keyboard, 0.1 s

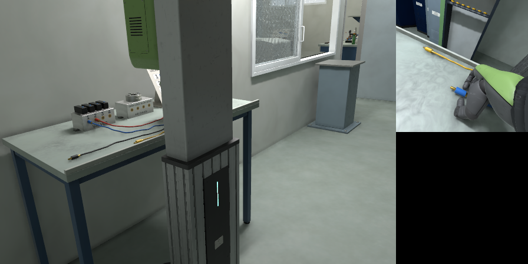R -52 487 1687, 14 96 23, 79 3 -61, 14, tips 17 26 106, 17 67 107, 6 44 74, -10 40 66. Base. Camera 1343, -1 32 95, 100 4 0

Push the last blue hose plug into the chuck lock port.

> f1 w1 x4 thumb 0 4 0 index 0 -4 1
